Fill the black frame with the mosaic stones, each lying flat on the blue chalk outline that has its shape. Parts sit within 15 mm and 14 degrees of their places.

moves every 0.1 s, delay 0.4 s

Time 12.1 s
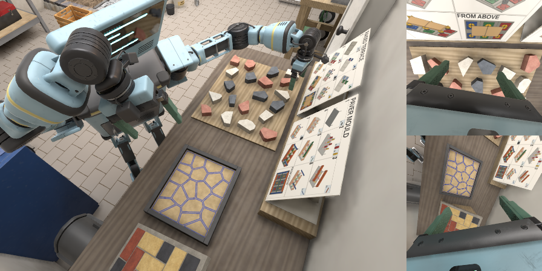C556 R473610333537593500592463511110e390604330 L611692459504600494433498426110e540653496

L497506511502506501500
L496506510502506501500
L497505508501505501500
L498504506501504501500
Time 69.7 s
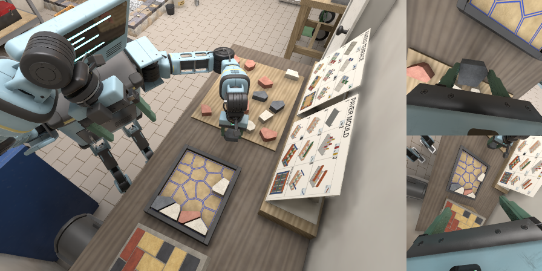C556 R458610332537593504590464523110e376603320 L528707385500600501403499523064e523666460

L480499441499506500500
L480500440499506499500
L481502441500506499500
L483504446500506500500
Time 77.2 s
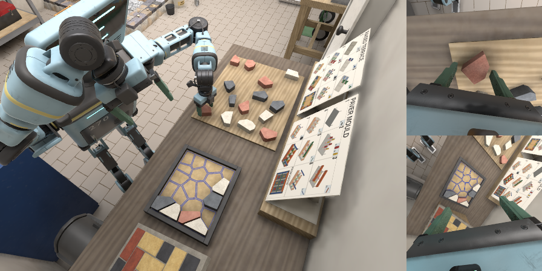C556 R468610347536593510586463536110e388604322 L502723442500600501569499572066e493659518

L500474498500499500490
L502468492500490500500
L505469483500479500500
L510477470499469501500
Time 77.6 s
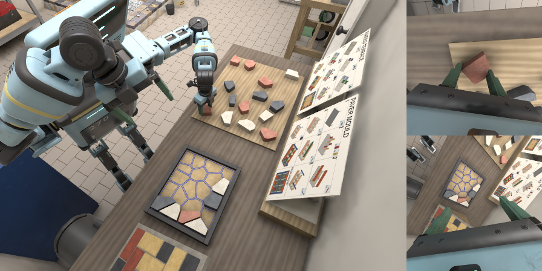C556 R468610347536593510586463536110e388604322 L502722442500600501570499572056e493659518

L513487459499464501500
L513495455500462500500e530511454
L513499454500461500500e526508453
L514499454499461500500
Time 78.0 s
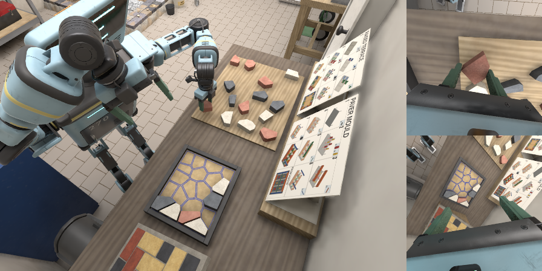C556 R468610347536593509586463536110e388603322 L503709436500600501552500585056e499661511

L514499454499461500500
L514499454499461499500
L514500454500462500500
L514500454500462500500
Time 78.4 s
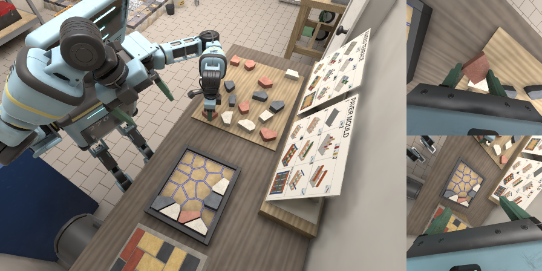C556 R468610347536593510586464536110e389604322 L508707419499600501504499600056e508664495

L514500454500461500500
L514500455500461500500
L514500455500461500500
L514502455500462499500
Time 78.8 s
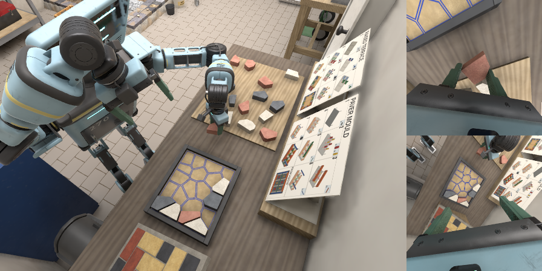C556 R468610347536593509586463536110e389604322 L515707396499600500443499582056e515668469

L513504455500462499500
L513505459499465500500
L512504464499469500500
L509503473500476499500
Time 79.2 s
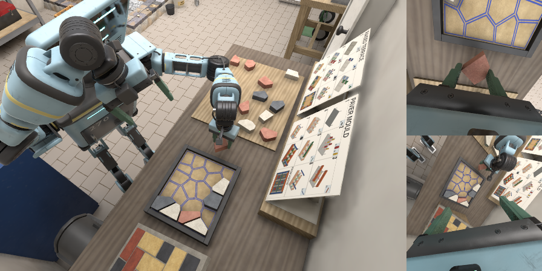C556 R468610347536593509586464536110e389604322 L520707379499600501410499543056e516668454

L506502481500484499500
L504501491499492500500
hold
hold
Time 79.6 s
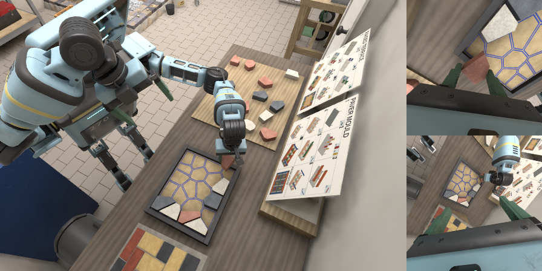C556 R468610347536593509586464536110e389604322 L525709361499600501400499491056e512668435

L500499500
L499500500
L499503499
L499509500
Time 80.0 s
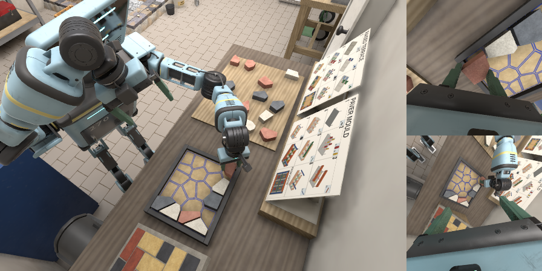C556 R468610347536593510586463536110e389604322 L527709355500600500403500476056e510668430

L499519500
L500527500
L500521500
L500510500
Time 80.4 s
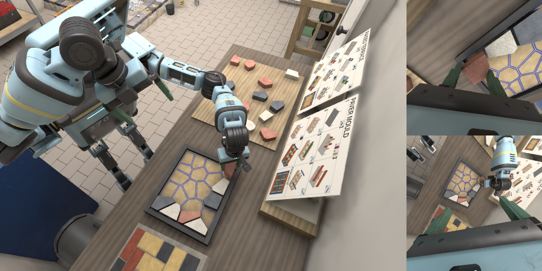C556 R468610347536593510586463536110e389604322 L527710355500600500403500476056e510669430

L500502500
hold
hold
hold
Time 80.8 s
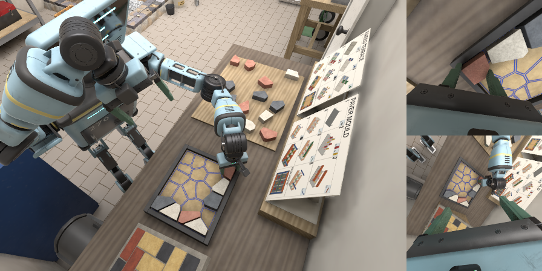C556 R468610347536593510586463536110e389604322 L527720355500600500403500476056e510673430

hold
hold
L499500500
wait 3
L499500500500500500510
L499500500500500500506
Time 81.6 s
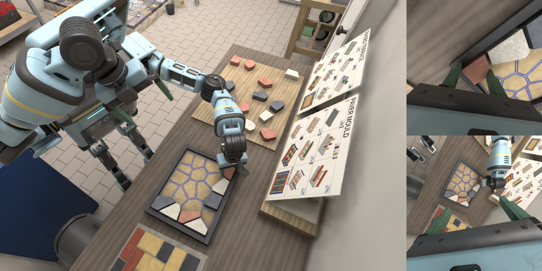C556 R468610347536593510586463536110e389604322 L527720355500600500403500476056e510673430

hold
hold
L501494501
L501482503
L501478514500503500500
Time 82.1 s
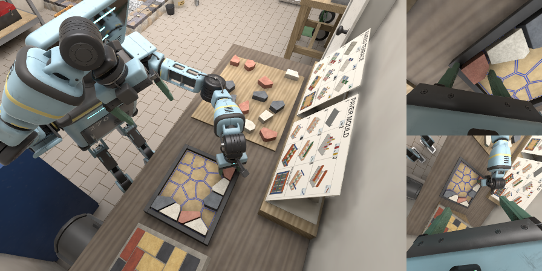C556 R468610347536593510586463536110e389604322 L526720355500600501403500476062e510673430

L501485533500508500500
L502494549500511500523
L503498557500513500500
L503500560500514500500e506497560
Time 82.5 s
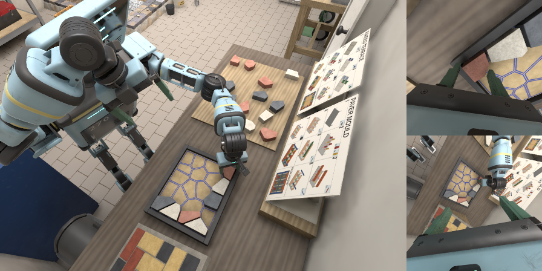C556 R468610347536593510586463536110e389604322 L527715356500600500403500477062e511670433

L503500561500514500500
L502500560500514501500
L502501560501514501500
L503500560501513500500
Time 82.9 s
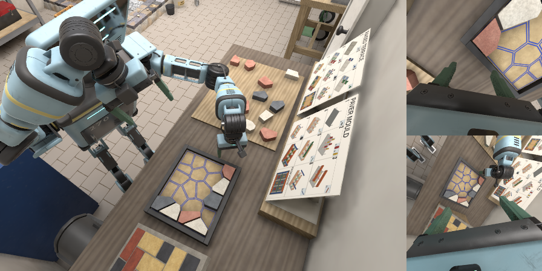C556 R468610347536593510586463536110e388604322 L528712378500600500400500494085e516670457

L503500561500513500500
L502500560500514500500
L502500560501514500500
L503500560501513500500
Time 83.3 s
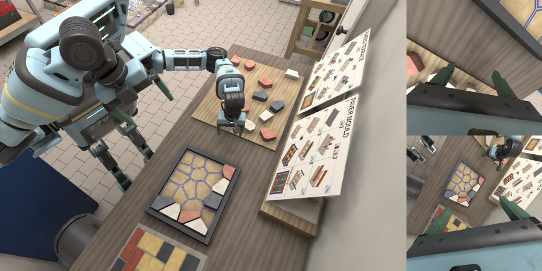C556 R468610347536593510586463536110e388604322 L529713401500600500401500513085e514669476

L503499560501513500500
L503499559500514501500
L503500560500514501500
L503501560501514500500
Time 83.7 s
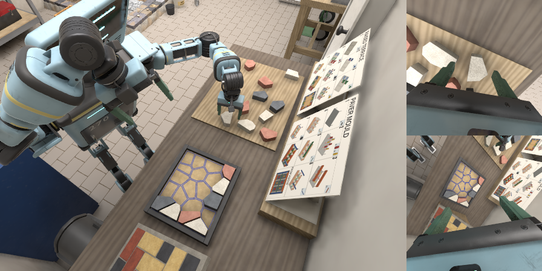C556 R468610347536593510586463536110e388604322 L530713428500600500406500533085e506665501

L502502560501514500500e464485529
L503503557501513500500
L503505551500512500500
L502506542500510500500
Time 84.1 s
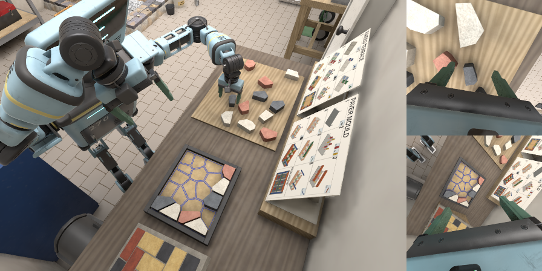C556 R468610347536593510586463536110e388604322 L532712454499600500414500551085e491657520

L501503531501507500500
L501501519501504500500
hold
hold
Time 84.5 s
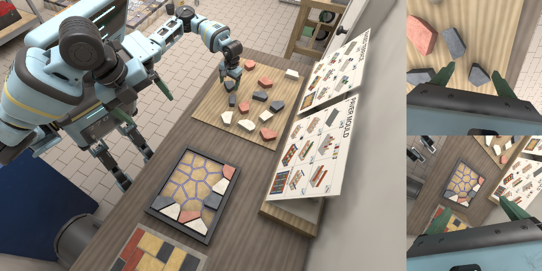C556 R468610347536593510586463536110e388604322 L533714479499600500426500567085e477651530

hold
L500500500
L500502500
L500514500
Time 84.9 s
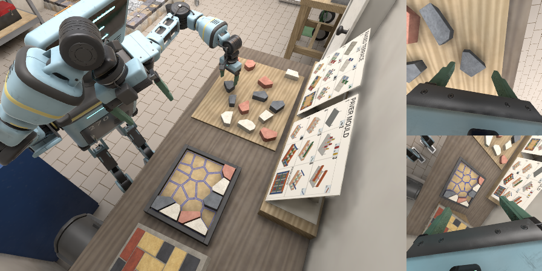C556 R468610347536593510586463536110e388604322 L533715488499600500431499572085e472649533

L500524500
L501519500500501500500
L501509500500501500469
L500503500500500500500
hold
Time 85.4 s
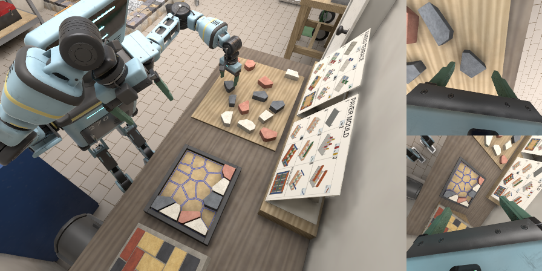C556 R468610347536593510586463536110e388604322 L533719488499600500431499572085e473649532

hold
L500498500500500500490e499503501
L500486500500500500490e497503502
L499472497
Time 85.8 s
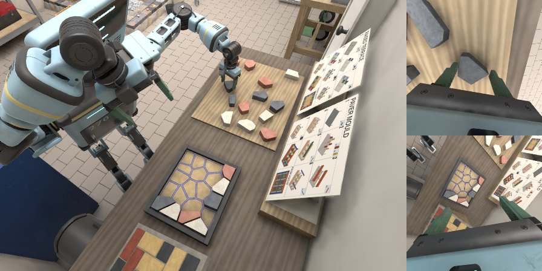C556 R468610347536593510586463536110e388604322 L534723488499600500431499573067e474649532

L495465487500502500500
L491465473500505500500
L485477456500507500500
L481490444500507500500
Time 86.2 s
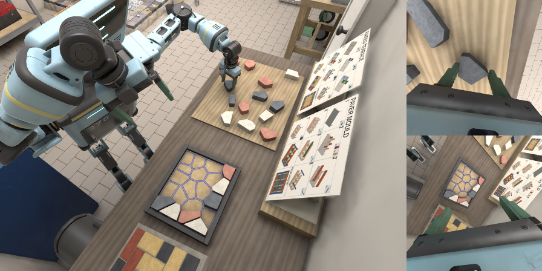C556 R468610347536593510586464536110e388604322 L534719488499600500431499573067e473650533

L479498439500507500500
L479499438499508500500
L479500438499508500500
L479500438500508500500
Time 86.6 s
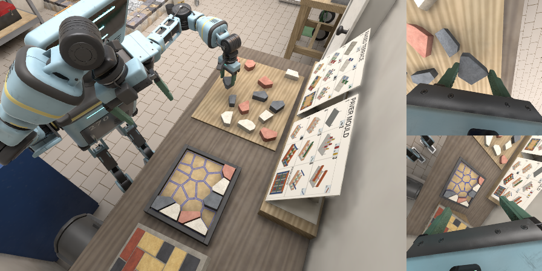C556 R468610347536593509586463536110e388603322 L530707477499600500436499577067e476650531

L479500438500508501500
L479499438499508501500e538518449
L479499438499507500500e534515445
L479499438500507499500e530514441
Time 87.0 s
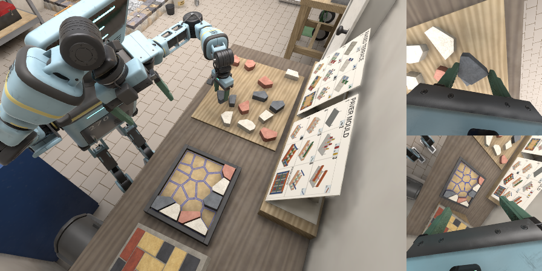C556 R468610347536593509586464536110e388604322 L520707450500600501445499584067e490656520

L478500439500508500500e525513436
L478500439500508500500e519511435
L479501438499508500500e513509434
L479501438499508500500e508497436
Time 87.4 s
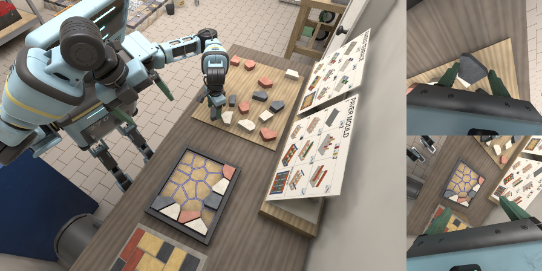C556 R468610347535593509586464536110e388604322 L511707423500600501456499590067e507664498

L480504444500507500500e503495443
L483505451499506500500e498499450
L487505463499505500500e496502463
L492502475499504500500
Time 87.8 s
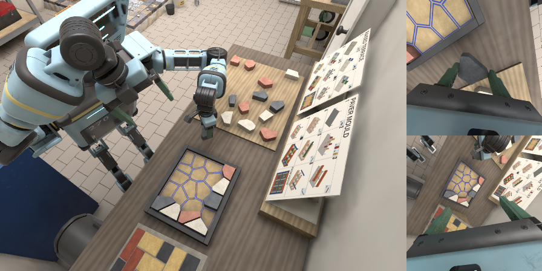C556 R468610347536593509586463536110e388603322 L501707396500600501467499594067e515669469

L496500488
L499500497
hold
hold
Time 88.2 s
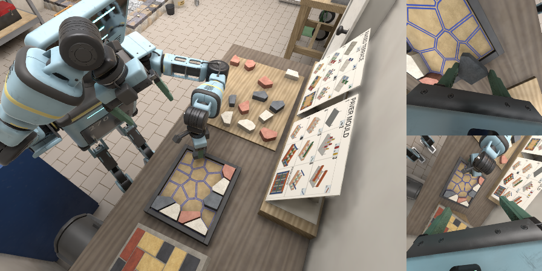C556 R468610347536593510586463536110e388604322 L493709374500600502476499597067e515669447

L500499500
hold
L500505500
L500515499
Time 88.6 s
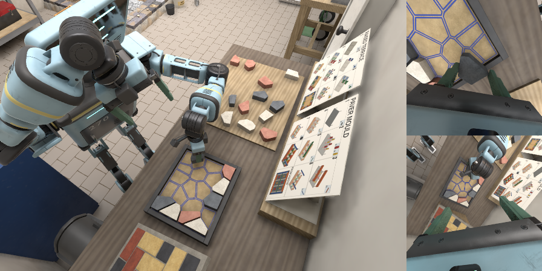C556 R468610347536593510586463536110e388604322 L492710371500600501477499597067e514669444

L500521499
L500520499
L500515500500501500500
L500509501
L500504500500500500500
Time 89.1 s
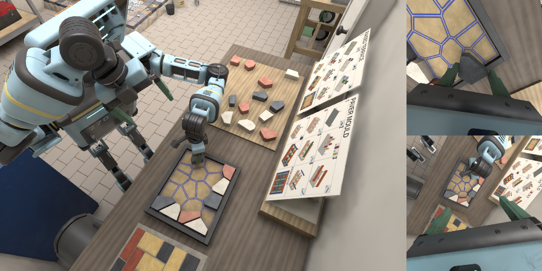C556 R468610347536593510586463536110e388604322 L492713371500600501477499597067e514670444

hold
hold
hold
L500500501500500500510
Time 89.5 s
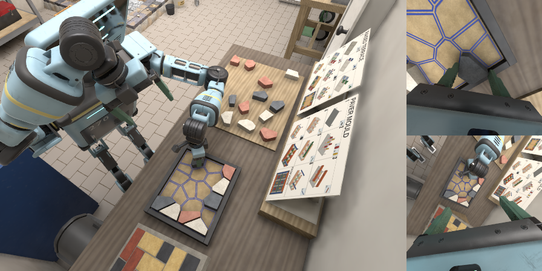C556 R468610347536593510586463536110e388604322 L493720371500600501478499598067e514674444

L500500500500500500506
hold
hold
L501494502
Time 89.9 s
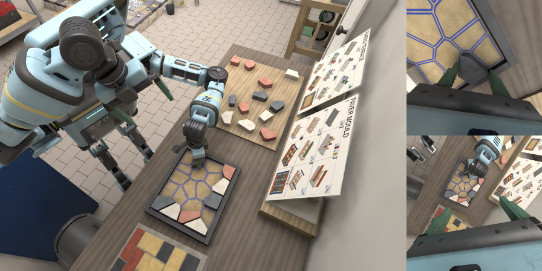C556 R468610347536593510586463536110e388603322 L493720371500600501478499598068e514674444

L503482503
L513478511500499500500
L528485524500498500500
L541494535500497500514
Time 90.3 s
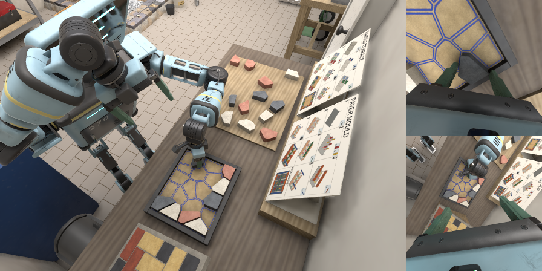C556 R468610347536593510586463536110e388604322 L493719371500600501478499598073e514673444

L548498540500496500500
L550500542500496500500
L550500542500497500500
L550499542500497500500e496491537
